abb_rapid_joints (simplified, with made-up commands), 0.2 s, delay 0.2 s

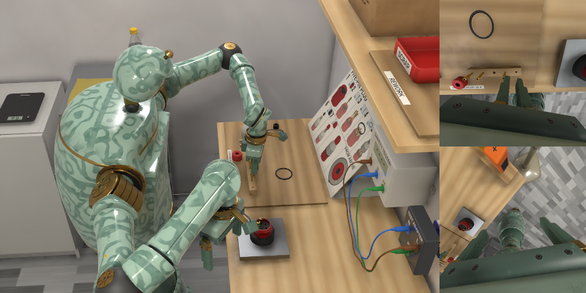R joints 136 77 -96 128 -117 138 -148, 334 -333 312, 0 0 -100, -50 -87 0, 110. L joints 104 45 -106 121 116 -93 95, 410 174 108, -1 -1 -100, -15 -99 1, 14. Torso joints 304. Base. Camera 386 -1090 1216, -6 78 -63, 100 6 -2
T_ROB_R: MoveAbsJ [135.5,76.8,-96.4,127.7,-116.7,137.7,-147.7], v10, fine, tool0;
T_ROB_R: g_MoveTo 110.0;
T_ROB_L: MoveAbsJ [104.1,44.5,-105.8,120.8,115.7,-92.8,95.0], v10, fine, tool0;
T_ROB_L: g_MoveTo 14.0;
Set_torso [303.9];
Set_base [0.0,0.0,0.0];

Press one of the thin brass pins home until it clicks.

T_ROB_R: MoveAbsJ [135.7,76.9,-96.4,127.7,-116.8,137.9,-147.8], v10, fine, tool0;
T_ROB_L: MoveAbsJ [106.7,28.7,-105.4,113.7,119.6,-91.4,116.4], v400, fine, tool0;
Set_base [-0.1,0.0,0.0];
